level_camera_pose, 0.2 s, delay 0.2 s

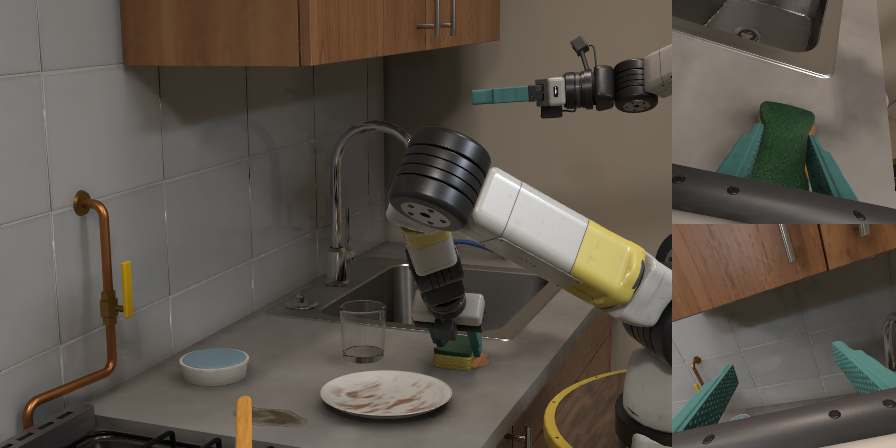R 257 169 1986, -97 7 23, 24 8 97, 110. L 200 577 1822, 22 71 66, 95 1 -33, 48. Camera 603, 0 19 98, 100 2 0
R564542747403507523524508597110 L550644706522571566595501467048

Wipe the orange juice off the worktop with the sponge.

L562645702523572566594500467046
